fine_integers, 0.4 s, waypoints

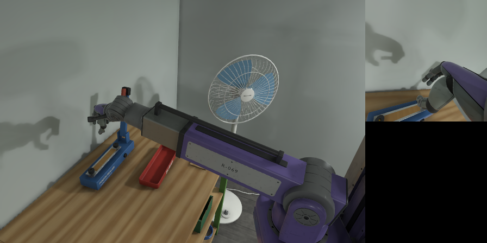R 733 -338 258, 30 -14 -94, 50 -82 28, 36, tips 15 22 122, 23 73 123, 6 73 123, -9 31 78, -18 32 70. Base. Camera 385 493 860, 3 -83 -56, -100 -6 4
73335,-33811,25755,27729,8262,3719,3598,1504,2188,12208,2330,7302,12302,595,7271,12298,-875,3149,7817,-1823,3234,7036,0,0,0

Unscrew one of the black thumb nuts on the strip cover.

76875,-28158,11507,30171,8656,18,3595,1482,2181,12235,2328,7323,12304,592,7291,12303,-885,3101,7709,-1810,3258,7052,21,-6,0
